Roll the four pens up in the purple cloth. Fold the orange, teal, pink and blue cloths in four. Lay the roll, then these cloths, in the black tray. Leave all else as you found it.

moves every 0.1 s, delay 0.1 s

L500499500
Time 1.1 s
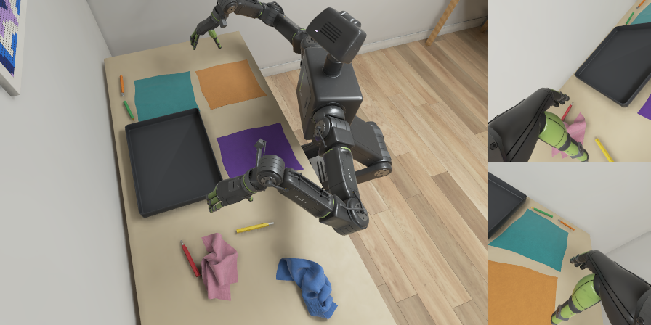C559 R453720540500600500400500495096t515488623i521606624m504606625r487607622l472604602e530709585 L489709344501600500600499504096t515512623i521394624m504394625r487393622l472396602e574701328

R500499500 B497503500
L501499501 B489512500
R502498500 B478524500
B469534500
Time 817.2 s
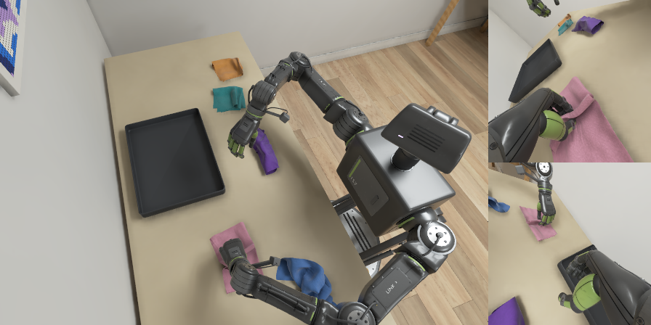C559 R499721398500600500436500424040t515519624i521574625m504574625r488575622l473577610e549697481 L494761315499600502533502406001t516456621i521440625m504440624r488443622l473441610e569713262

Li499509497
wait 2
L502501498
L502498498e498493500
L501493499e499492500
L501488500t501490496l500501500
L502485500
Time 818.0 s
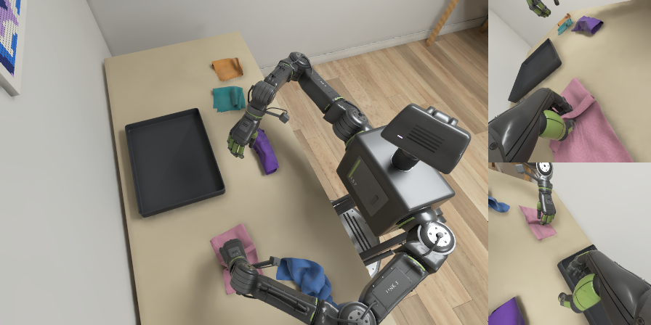C559 R499721398500600500436500423040t515519624i521574625m504574625r488575622l473577610e549696481 L494759314499600502533502406000t516456621i521440625m504440624r488443622l473441610e569710262

L501485500m501503499
L501485500i500510497
L501486500
L501484499t501489496m500503499
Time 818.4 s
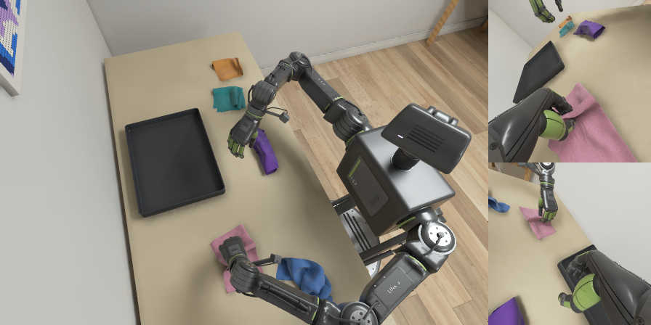C559 R499721398500600500436500424040t515519624i521574625m504574625r488575622l473577610e549696481 L495753315499600501533501406000t517456621i521440625m504441624r488443622l473442610e569708261

L502481500
L503478500r500502500
L503478500l500501500
L503477500i499511496
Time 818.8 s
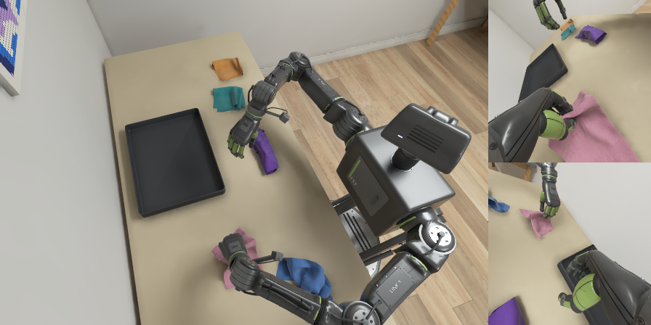C559 R499721398500600500436500424040t515519624i521574625m504574625r488575622l473577610e549696481 L495746315499600501533501406000t517456622i521440625m504441625r488443622l473442610e569705261

L503478501e500486501
L504477502
L505478502
L506478503
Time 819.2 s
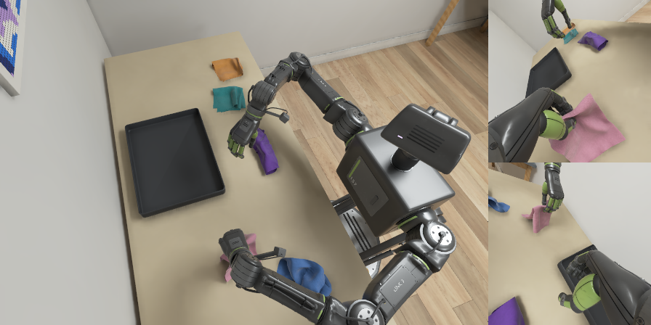C559 R499721398500600500436500424040t515519624i521574625m504574625r488575622l473577610e549697481 L496737315499600501533501406000t517456622i521440625m504441625r487444622l473443610e569699261

L507480504
L507483504
L505488503
L503493502
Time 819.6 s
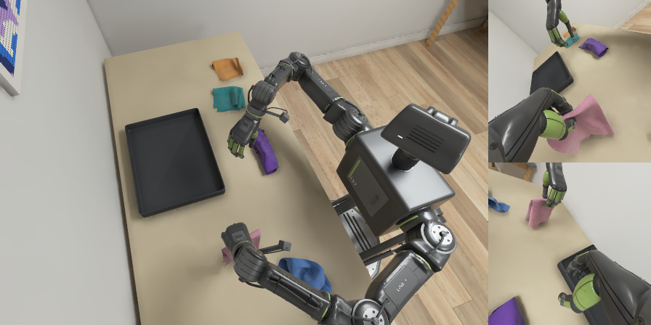C559 R499721398500600500436500424040t515519624i521574625m504574625r488575622l473577610e549697481 L498729317499600501533501406000t517456622i521440625m504441625r487444622l473443610e570696261

hold
hold
L501499499
hold
